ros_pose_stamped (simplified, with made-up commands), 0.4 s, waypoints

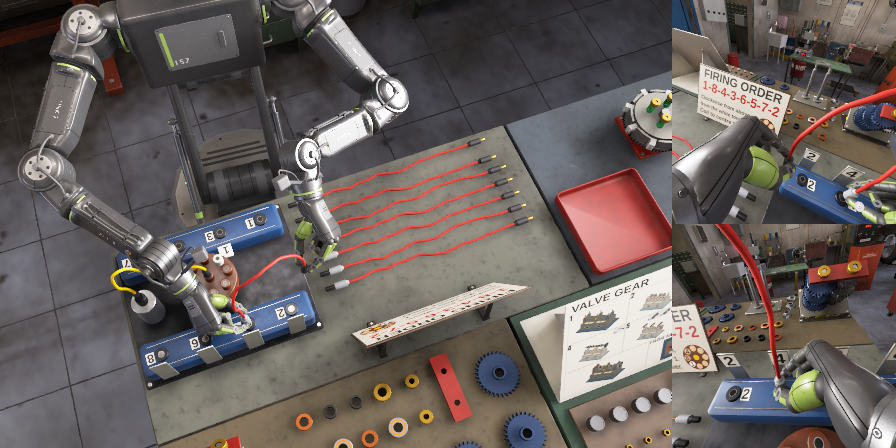R 673 -47 104, 11 69 -72, 99 -16 -1, 3, tips 14 35 124, 15 61 126, 7 45 63, -10 43 56, -22 42 51. L 619 108 194, 49 -52 -70, -73 -69 0, 3, tips 16 -34 124, 16 -59 126, 7 -45 63, -10 -43 55, -22 -42 50. Base. Camera 1074 48 1458, -38 10 -92, 26 97 0
right_pose: {position: {x: 0.6726, y: -0.0465, z: 0.1045}, orientation: {x: -0.706, y: -0.600, z: -0.285, w: 0.247}}
right_gripper: {position: 0.0034}
right_thumb: {thumb_x: 0.0144, thumb_y: 0.0348, thumb_z: 0.1242}
right_index: {index_x: 0.0153, index_y: 0.0613, index_z: 0.1261}
right_middle: {middle_x: 0.0069, middle_y: 0.0452, middle_z: 0.0629}
right_ring: {ring_x: -0.0100, ring_y: 0.0432, ring_z: 0.0556}
right_little: {little_x: -0.0219, little_y: 0.0419, little_z: 0.0510}
left_pose: {position: {x: 0.6188, y: 0.1078, z: 0.1943}, orientation: {x: 0.847, y: -0.364, z: 0.355, w: 0.155}}
left_gripper: {position: 0.0029}
left_thumb: {thumb_x: 0.0155, thumb_y: -0.0340, thumb_z: 0.1240}
left_index: {index_x: 0.0156, index_y: -0.0587, index_z: 0.1258}
left_middle: {middle_x: 0.0065, middle_y: -0.0452, middle_z: 0.0630}
left_ring: {ring_x: -0.0100, ring_y: -0.0434, ring_z: 0.0555}
left_little: {little_x: -0.0220, little_y: -0.0418, little_z: 0.0503}
base: {forward: 0.0000, left: 0.0000, turn_left: 0.000}

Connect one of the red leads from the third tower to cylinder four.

right_pose: {position: {x: 0.6713, y: -0.0457, z: 0.0864}, orientation: {x: -0.706, y: -0.600, z: -0.285, w: 0.247}}
right_gripper: {position: 0.0000}
right_thumb: {thumb_x: 0.0163, thumb_y: 0.0518, thumb_z: 0.1182}
right_index: {index_x: 0.0183, index_y: 0.0433, index_z: 0.1191}
right_ring: {ring_x: -0.0102, ring_y: 0.0434, ring_z: 0.0554}
right_little: {little_x: -0.0214, little_y: 0.0413, little_z: 0.0510}
left_pose: {position: {x: 0.6188, y: 0.1078, z: 0.1944}, orientation: {x: 0.847, y: -0.364, z: 0.355, w: 0.155}}
left_gripper: {position: 0.0000}
left_thumb: {thumb_x: 0.0165, thumb_y: -0.0444, thumb_z: 0.1209}
left_index: {index_x: 0.0173, index_y: -0.0480, index_z: 0.1221}
left_middle: {middle_x: 0.0065, middle_y: -0.0451, middle_z: 0.0631}
left_ring: {ring_x: -0.0102, ring_y: -0.0436, ring_z: 0.0553}
left_little: {little_x: -0.0217, little_y: -0.0418, little_z: 0.0503}
